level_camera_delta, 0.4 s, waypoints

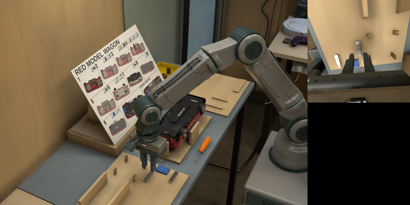R -31 925 982, 1 100 1, -86 0 52, 23. Camera 983, -1 57 82, 100 2 0

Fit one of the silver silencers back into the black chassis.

R497533496499495501500
